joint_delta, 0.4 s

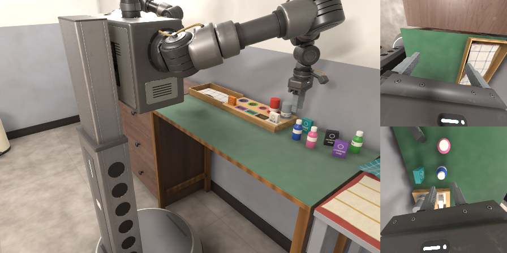R joints 114 39 -127 95 -66 16 45, 552 -348 137, 1 0 -100, -99 -17 -1, 37. L joints 121 46 -123 125 -69 11 67, 437 317 167, 1 0 -100, 99 -16 1, 110. Torso joints 707. Base. Camera -369 -887 547, 53 72 -44, 80 -60 -2

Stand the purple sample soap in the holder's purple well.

R497572490419467507307500
